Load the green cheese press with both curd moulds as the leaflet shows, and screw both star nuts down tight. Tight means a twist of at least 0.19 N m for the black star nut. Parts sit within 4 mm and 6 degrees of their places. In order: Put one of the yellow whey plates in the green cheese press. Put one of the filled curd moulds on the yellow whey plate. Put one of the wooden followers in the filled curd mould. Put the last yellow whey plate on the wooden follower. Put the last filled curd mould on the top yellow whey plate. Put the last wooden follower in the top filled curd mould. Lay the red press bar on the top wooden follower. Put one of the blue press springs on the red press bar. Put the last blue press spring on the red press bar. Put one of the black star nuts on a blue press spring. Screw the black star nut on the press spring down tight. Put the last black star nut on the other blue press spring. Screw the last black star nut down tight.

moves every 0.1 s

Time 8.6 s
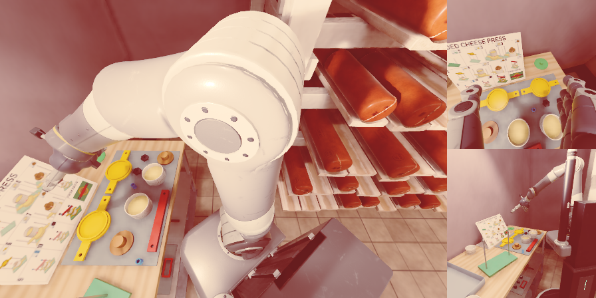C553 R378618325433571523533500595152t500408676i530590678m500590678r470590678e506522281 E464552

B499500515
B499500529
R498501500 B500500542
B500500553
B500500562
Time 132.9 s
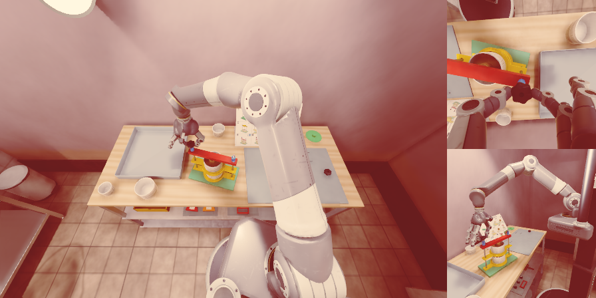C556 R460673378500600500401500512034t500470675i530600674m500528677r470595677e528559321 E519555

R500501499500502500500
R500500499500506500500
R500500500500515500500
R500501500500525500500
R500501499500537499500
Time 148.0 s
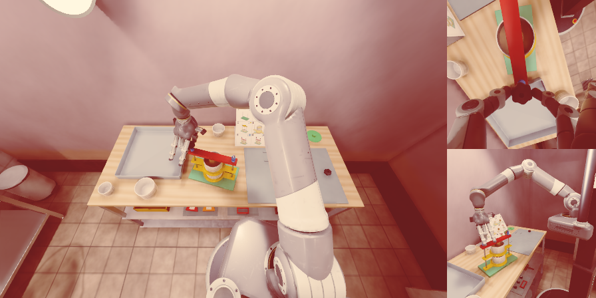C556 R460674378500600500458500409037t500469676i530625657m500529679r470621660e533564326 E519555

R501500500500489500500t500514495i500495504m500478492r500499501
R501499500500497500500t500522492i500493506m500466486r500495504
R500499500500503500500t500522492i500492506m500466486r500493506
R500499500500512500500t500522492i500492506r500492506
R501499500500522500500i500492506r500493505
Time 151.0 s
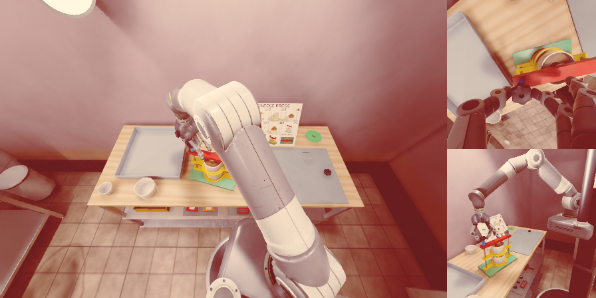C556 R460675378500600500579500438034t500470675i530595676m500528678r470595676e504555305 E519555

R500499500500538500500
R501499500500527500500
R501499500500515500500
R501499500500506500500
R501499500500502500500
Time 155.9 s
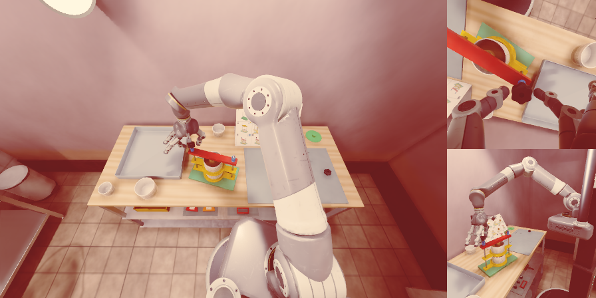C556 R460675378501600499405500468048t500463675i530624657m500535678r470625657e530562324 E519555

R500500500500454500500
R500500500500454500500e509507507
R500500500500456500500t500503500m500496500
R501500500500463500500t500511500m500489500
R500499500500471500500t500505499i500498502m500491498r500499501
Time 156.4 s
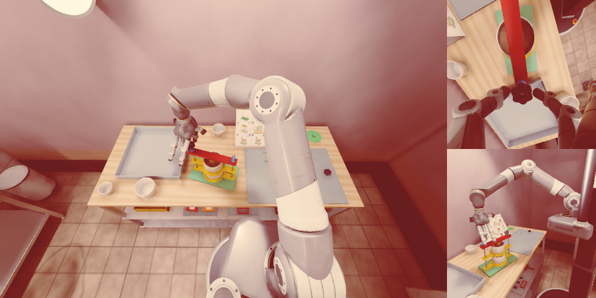C556 R460675378500600500460500408042t500466675i530624657m500531678r470625657e534565327 E519555

R500500500500482500500t500501500i500501500m500499500r500499500
R500500500500492500500t500504499i500499501m500491497
R500500500500499500500t500513496i500494505m500478493r500496503
R501500500500505500500t500522493i500493506m500466487r500495504
R501500500500515500500t500523493i500492506m500465486r500494504
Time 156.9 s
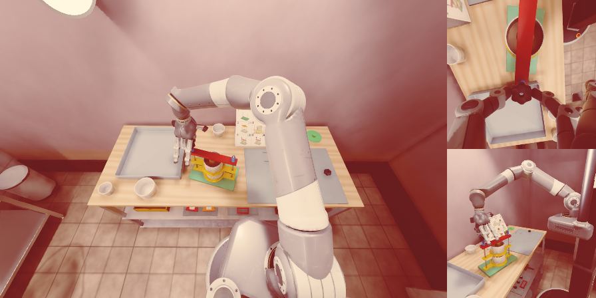C556 R460675378501600500473500404035t500469675i530620661m500528678r470616664e534565327 E519555

R501500500500525500500t500522493i500492506r500495504
R500500500500537500500i500492506r500497502e489491491
R500499500500546500500i500492505r500499501
R500499500500550500500i500492505
R501499500500551500500i500492505r500497502
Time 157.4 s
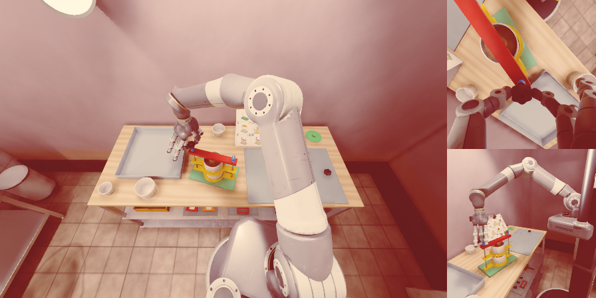C556 R460675378500600499416500446034t500470675i530608669m500528678r470610669e529562324 E519555

R500500500500551499500i500492505r500498501
R500500500500551499500i500492505
R500499500501551500500i500493504r500499501
R500500500501551500500r500497502
R500500500500551500500
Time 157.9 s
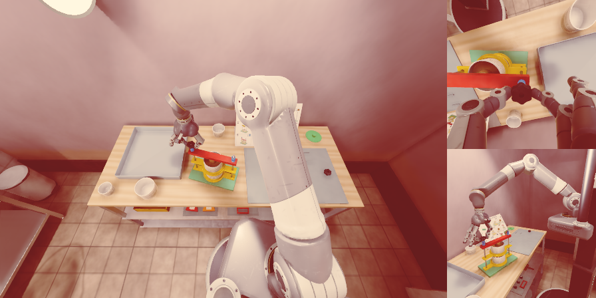C556 R460675378500600500408500540034t500470675i530598675m500528678r470607671e523558319 E519555

R500499500500552500500i500499500r500499500
R500499500500553499500
R500500500500554499500t500522492i500499500r500499500
R500500500500553500500i500498501r500496502
R500500500501553500500r500495503
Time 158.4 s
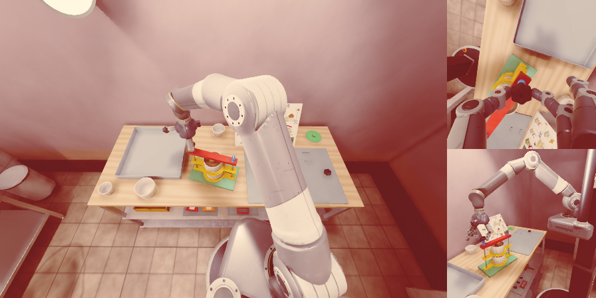C556 R460675378500600499485501599034t500470675i530596676m500528678r470604672e517556315 E519555

R500500500501553500500r500495503
R500500500500553500500
R500500500500553500500
R500500500500554499500e489500493
R500500500500554499500
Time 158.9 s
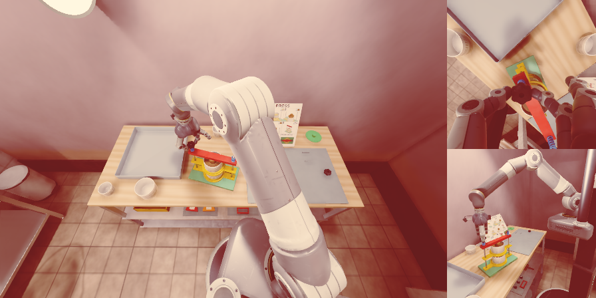C556 R460675378500600500577500563034t500470675i530595677m500528678r470599675e510555310 E519555

R500500501500553500500
R500500501501553500500
R500500500501553499500
R500500500500553500500
R500500501500553500500
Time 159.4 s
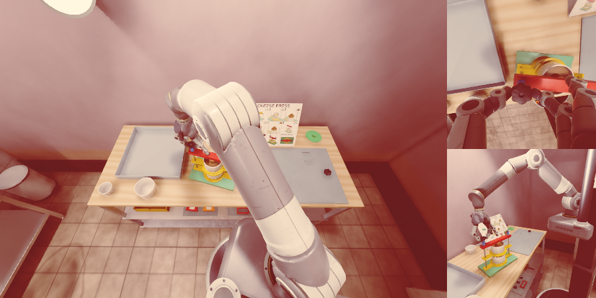C556 R460675378500600500597499477034t500470675i530595677m500528678r470599675e503555305 E519555

R501500501500546499500
R501500501500535499500
R501500500501523500500
R501500500501512500500
R501499500500505500500
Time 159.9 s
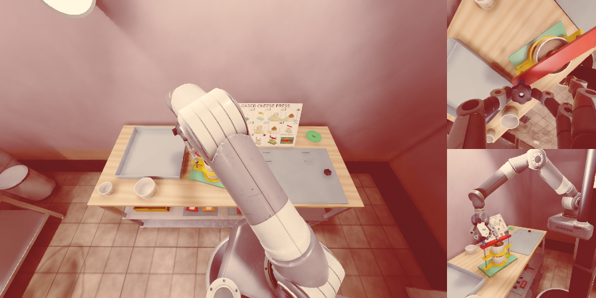C556 R460675378500600500560500420034t500470675i530595677m500528678r470599675e498556301 E519555

hold
hold
R501500500500500500500t500515495m500475491
Rt500505499m500493498
R501499500500498500500t500499500m500501500
R500500500500494500500t500498500m500502500
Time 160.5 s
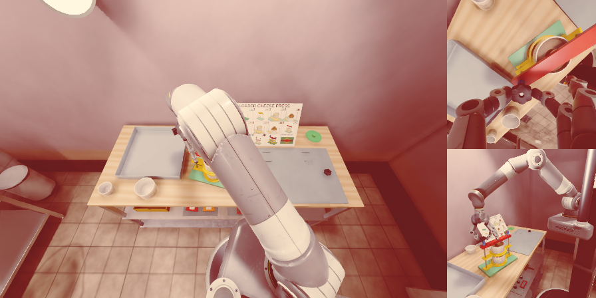C556 R460675378500600500560499420037t500469675i530595677m500529678r470599675e498556302 E519555

R500500500500485500500t500497500m500503500
R501500500500475500500t500496500m500503500
R500500500500463500500
R500500500500454500500i500507496m500502500r500506497
R500499500500451501500i500517491r500514491
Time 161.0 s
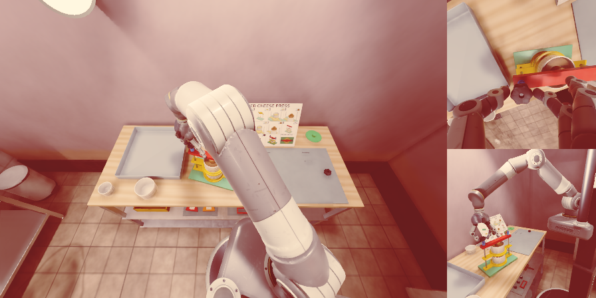C556 R460675378501600500593499464045t500465675i530596676m500533678r470600675e502556304 E519555

R500499500500450501500t500499500i500519489m500501500r500518488
R501500500499450500500i500518488m500501500r500516488
R500500499499450500500i500512491r500513490
R500500500500450500500t500499500i500511491r500509493
R501500500500450501500
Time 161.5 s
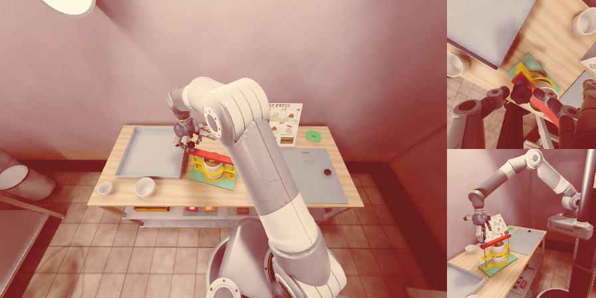C556 R460675378501600500583499556047t500464675i530620661m500534678r470622659e509555309 E519555

R501500499499450501500r500502498
R500500500499451500500i500502498
R500500500500451500500e514503510
R500500500500450500500r500501499
R501499500500450500500
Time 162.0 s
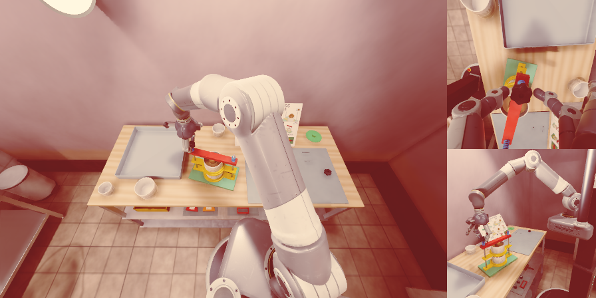C556 R460675378501600500501500600048t500463675i530624657m500534678r470624657e516556314 E519555

R500499500499450501500
R500500499499450501500
R501500500500450500500
R501500500500450500500
R500500500500451500500
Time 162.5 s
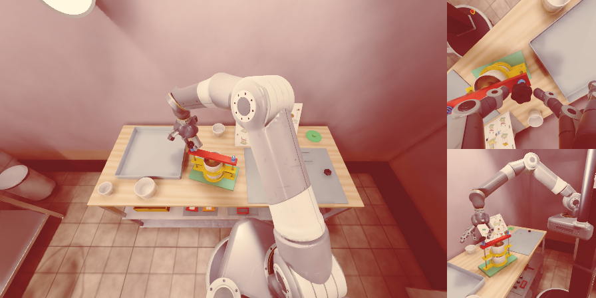C556 R460675378500600500424500565048t500463675i530624657m500534678r470625657e523558318 E519555

R500500500500451500500
R500500500500450500500
R500500500499450500500
R500500500499450500500
R500500500500450500500
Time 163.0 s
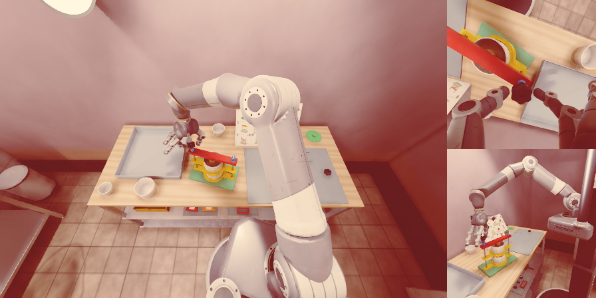C556 R460675378500600499406500466048t500463675i530624657m500534678r470625657e528561322 E519555

R500500499500450500500
R501500500500450500500
R501500501500452500500t500503500m500496500
R500500500500461500500t500511500m500489500
R499500499500470500500t500505499i500498502m500491498r500498502e507505506
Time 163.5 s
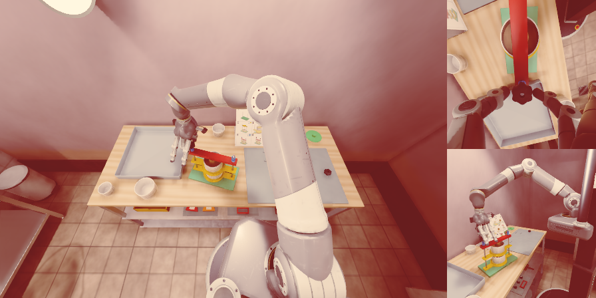C556 R460675378501600500468500405042t500466676i530624657m500531678r470625657e532563325 E519555

R500500500500482500500t500512497i500494505m500481494r500493506
R501500500499492500500t500518494i500493506m500470488
R501499500500499500500t500520493i500492506m500469487r500492506
R501499501500505500500t500522493i500492506m500467487r500492506
R501499501500515500500i500492506r500492506
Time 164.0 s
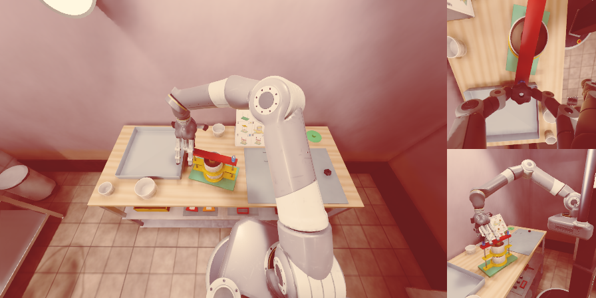C556 R460675378501600500483500402034t500470675i530615664m500528677r470615664e533565327 E519555

R500499500500525500500i500492505r500492505
R500499500500537500500i500492505m500466486r500492505
R500499500500546500500i500492505r500492505
R501499500501549500500i500492505r500492505
R500499500501550500500i500492505r500492505
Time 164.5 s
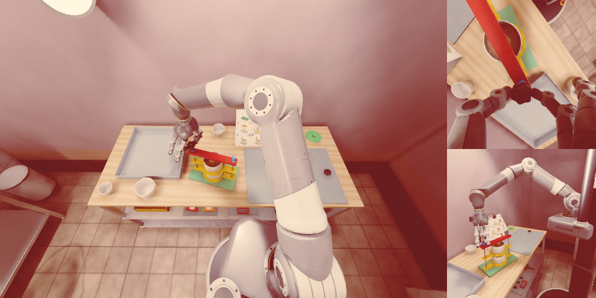C556 R460675378500600500422500438034t500470675i530604672m500528677r470604672e530562324 E519555

R500499500500551500500i500493504r500494503
R500499500500551500500
R500499500500552499500
R500499500500552499500r500498501
R500499500500552500500
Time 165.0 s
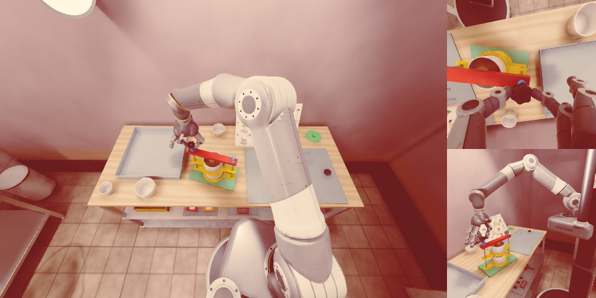C556 R460675378501600499405501531034t500470675i530597676m500528677r470597675e524559320 E519555

R501499500501552500500
R500499500501552500500
R500499500500552500500
R500500500500552500500e491498494
R500500500500552500500
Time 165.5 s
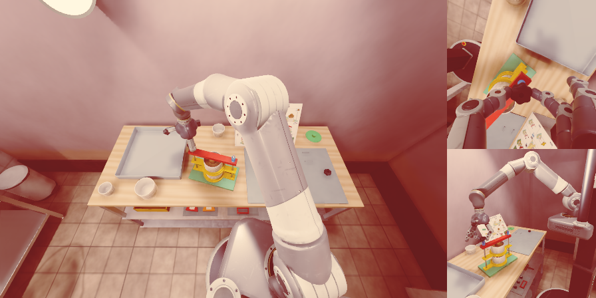C556 R460675378500600500475500597034t500470675i530597676m500527677r470596676e518557316 E519555

R500499500500552500500
R500499500500553499500
R500500500500553499500
R500500500501552500500
R500499500501551500500
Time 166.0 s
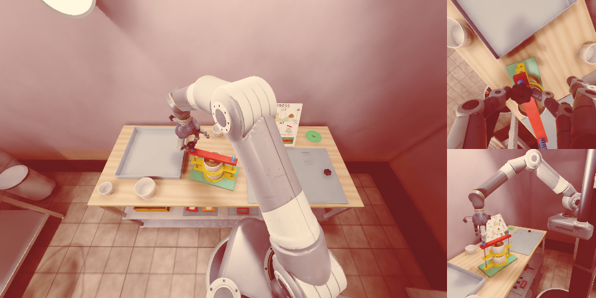C556 R460675378500600500568500573034t500470675i530597676m500528677r470596676e511555311 E519555

R500500500500552500500
R500500501500552500500
R500499500500552499500
R500500500500547499500
R500500501500542500500
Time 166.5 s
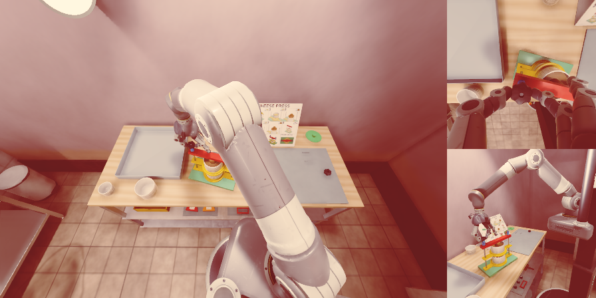C556 R460675378500600499599500484034t500470675i530597676m500528677r470596676e504556306 E519555

R500499501501535500500
R500500501501529499500
R500500501500524499500
R501499501500520500500
R501500501500518500500e499500499
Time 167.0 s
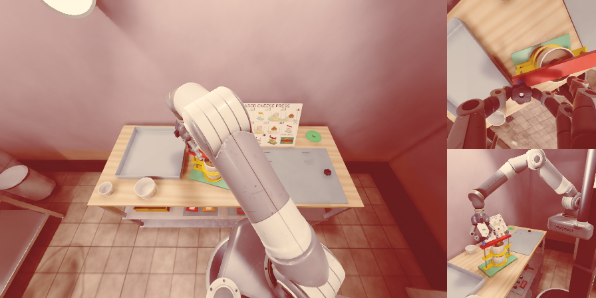C556 R460675378500600500577500436034t500470675i530597676m500528677r470596676e499556303 E519555

R501500501500518500500
R501499501500518500500
R501500500500517500500
R499500499500511500500
hold
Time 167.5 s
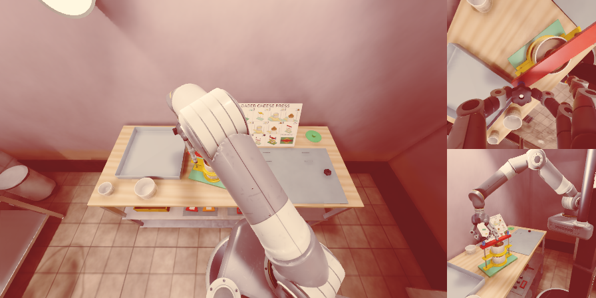C556 R461675378500600500556500417034t500470675i530597676m500528678r470596676e498557302 E519555

R498500499500501500500
hold
R500500500500500500500
hold
hold
hold
R500500500
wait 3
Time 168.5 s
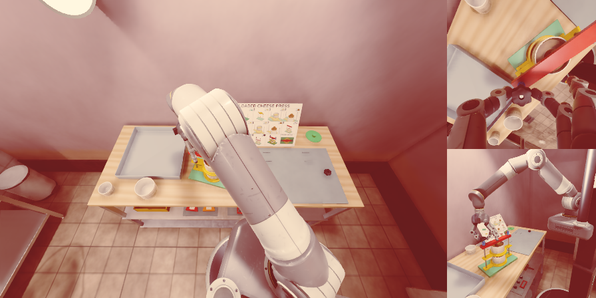C556 R461675379501600500556500417034t500471675i530597676m500528678r470596676e498557302 E519555

hold
Rt500512496m500481494
Rt500501500m500498500
Rt500499500m500501500
Rt500497500m500502500
Rt500496500m500503500
Rt500494500i500506497m500505500r500507497
Rt500494500i500516491m500505500r500516491
Ri500521487r500517490
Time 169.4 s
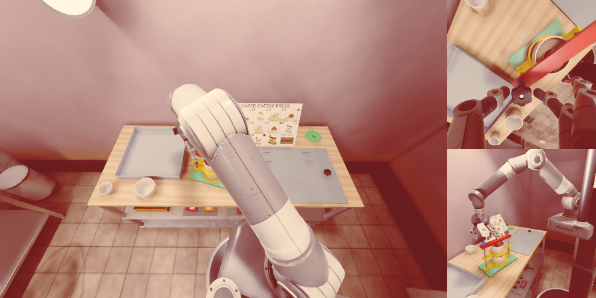C556 R461675379500600500555500417048t500464676i530607671m500535678r470606671e498557302 E519555

Ri500518487r500514491
Ri500512490r500512491
R502496500500499500500t500499500i500505496m500501500r500509492
R504488499500498500500i500505496r500505495
R514482499500497500500t500494500i500505496m500505500r500505496
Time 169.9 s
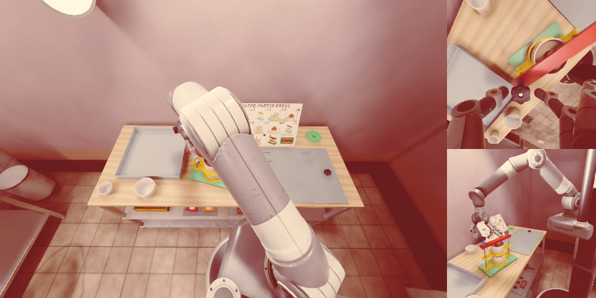C556 R462672378500600500557500418052t500462676i530621661m500537678r470617664e499555301 E519555

R531480501499497501500i500505496r500503497
R545485504498495502500
R552496504497491503500r500505496
R553505502497487503500r500508493
R552510500498485502500i500501499r500510491
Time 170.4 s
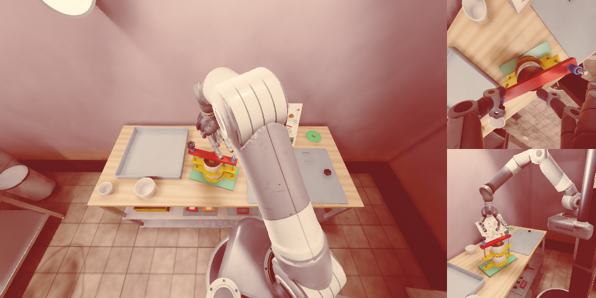C556 R485668380497600497568500427061t500457675i530624658m500541678r470619662e513547302 E519555

R552513499498483502500r500505496
R552515499498482502500r500504496
R552515498498483501500
R551515498498483500500r500501499
R550516497499483500500
